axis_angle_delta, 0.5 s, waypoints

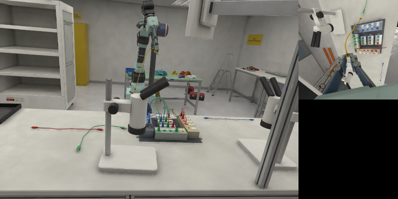R 553 77 549, 43 22 -88, -89 -6 -45, 15. Base. Camera 1758 -69 606, -95 10 -31, 8 99 8

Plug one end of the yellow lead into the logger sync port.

position: 0.6 1.2 1.1; rotation: 0.56 0.03 -0.83 8.4; gripper: 0.0
base: 0.0 0.0 0.0
